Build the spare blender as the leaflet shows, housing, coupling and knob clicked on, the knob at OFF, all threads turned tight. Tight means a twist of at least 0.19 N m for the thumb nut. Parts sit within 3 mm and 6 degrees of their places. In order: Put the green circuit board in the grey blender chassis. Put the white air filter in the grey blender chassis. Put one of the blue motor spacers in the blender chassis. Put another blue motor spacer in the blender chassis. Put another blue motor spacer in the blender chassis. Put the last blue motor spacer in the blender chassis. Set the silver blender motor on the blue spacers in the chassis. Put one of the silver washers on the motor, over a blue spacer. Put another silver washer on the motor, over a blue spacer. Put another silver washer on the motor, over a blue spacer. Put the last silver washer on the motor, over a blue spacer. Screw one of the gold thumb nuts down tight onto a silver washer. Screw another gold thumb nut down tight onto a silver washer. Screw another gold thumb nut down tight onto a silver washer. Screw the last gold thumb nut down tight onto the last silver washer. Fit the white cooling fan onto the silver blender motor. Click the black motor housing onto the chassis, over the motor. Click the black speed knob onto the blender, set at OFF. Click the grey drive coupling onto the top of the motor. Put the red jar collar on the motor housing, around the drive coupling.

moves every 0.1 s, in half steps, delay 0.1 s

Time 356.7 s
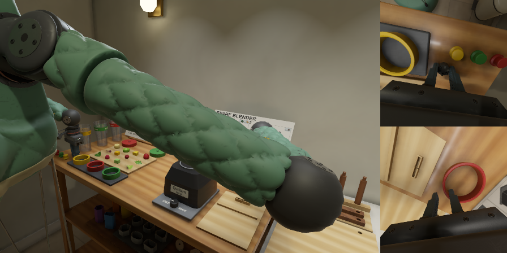C517 R570620449500600500484500599026e543550326 L349631525500600500420500560027e236521516

L510418493e504464507
L542428477e533470526
L573452462
L593470454
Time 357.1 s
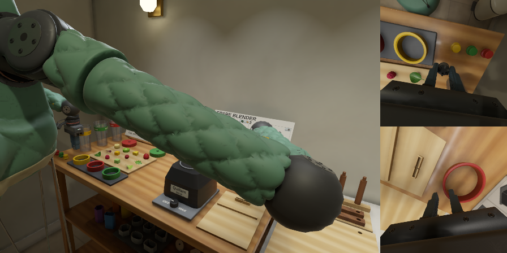C517 R570619449500600500484500599026e543550326 L353617524500600500420500560027e236515517

L597478452
L598482449
L595480448e605512544
L593480449e607508541
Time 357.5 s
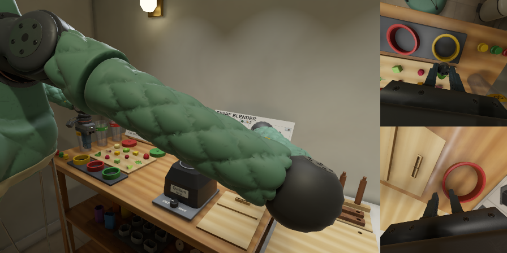C517 R570620450500600500484500599026e544550326 L373613514499600500420499560027e254517527

L597480448
L596480450
L598480449
L597480452
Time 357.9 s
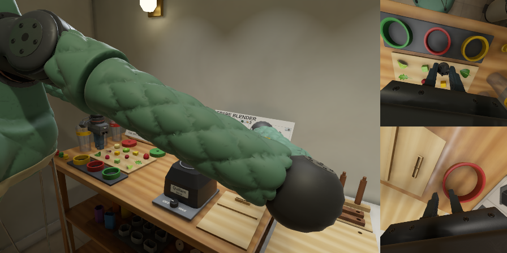C517 R570620449500600500484500599026e543550326 L394609504499600500420499560027e276519534

L599480451
L594482451
L595480448e619508506
L593480449e619502501
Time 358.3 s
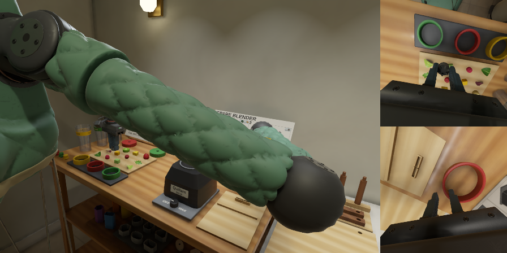C517 R570620449500600500484500599026e543550326 L415605494499600500420499560027e300522537

L594480451
L594480451
L598480449
L596480450
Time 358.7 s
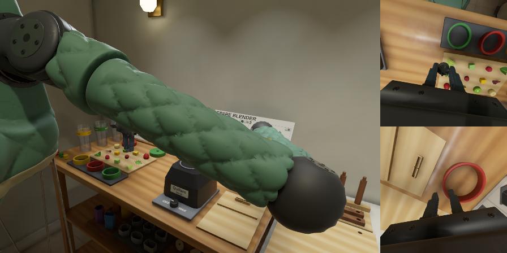C517 R570620449500600500484500599026e543550326 L435602483499600500420499560027e324522537

L596480450
L596478450
L594480451
L596480450
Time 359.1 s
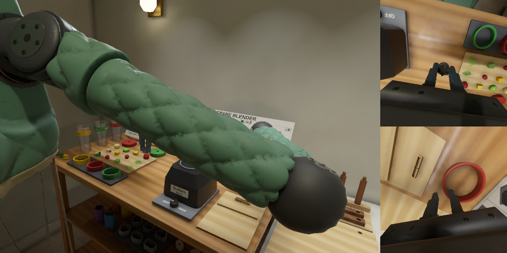C517 R570620449500600500484500599026e543550326 L456598473499600500420499560027e347522532

L596480450
L594478451
L594478451
L596480450
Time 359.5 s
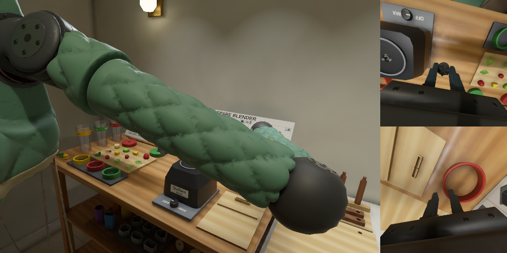C517 R570620449500600500484500599026e544550326 L477594463499600500420499560027e368522524

L594480451
L587480455
L576484460
L555496471
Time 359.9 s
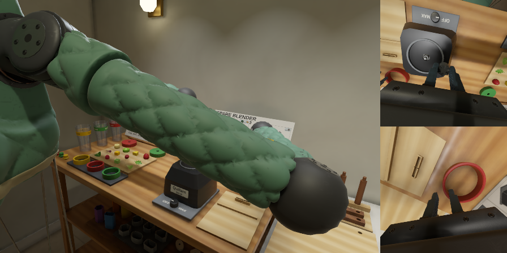C517 R570620449500600500484500599026e544550326 L497591453499600500420499560027e387520513

L538508477e543522461
L517514489
L503514496
hold
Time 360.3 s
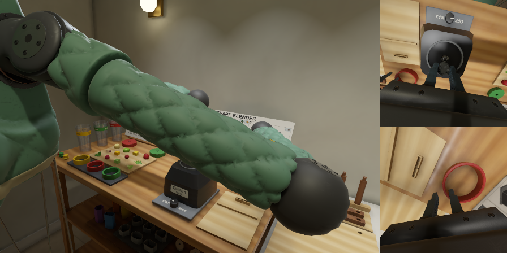C517 R570620449500600500484500599026e544550326 L507592448499600500420499560027e395523507

hold
L496498497
hold
hold
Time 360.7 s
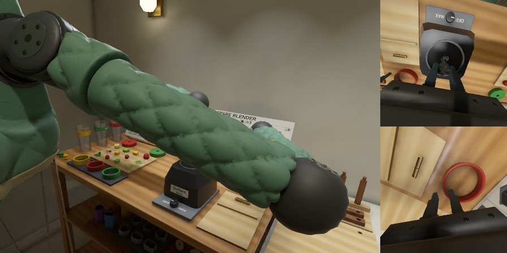C517 R570619449500600500484500599026e544550326 L507594449500600500420500560027e395523507

hold
hold
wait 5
L496496497
L493496495
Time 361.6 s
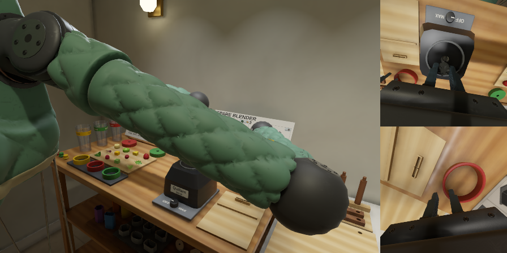C517 R570620449500600500484500599026e544550326 L507594448500600500420500560027e395523507

L492498493
L491500491
L490500489
L490500489
